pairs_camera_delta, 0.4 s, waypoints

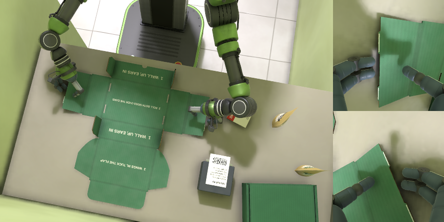R -397 -71 1402, -12 69 71, -85 -45 29, 44, tips 0 -32 129, 12 31 131, -12 28 130. L 142 24 1388, -26 25 93, -94 -27 -19, 45, tips 0 32 129, 12 -30 130, -12 -30 131. Base. Camera 1383, 0 -18 -98

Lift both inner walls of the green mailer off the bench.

R: position x=+0 y=+0 z=+4 rotation rx=-0.4 ry=+0.4 rz=+0.0 grip=+1 thumb thumb_x=+0 thumb_y=+0 thumb_z=+0 index index_x=+0 index_y=+0 index_z=+0 middle middle_x=+0 middle_y=+2 middle_z=+1 | L: position x=+0 y=+1 z=+3 rotation rx=+0.0 ry=-0.2 rz=-0.1 grip=+1 thumb thumb_x=+0 thumb_y=+0 thumb_z=+0 index index_x=+0 index_y=-1 index_z=+0 middle middle_x=+0 middle_y=-1 middle_z=+0 | base forward=+0 left=+0 turn_left=+0.0
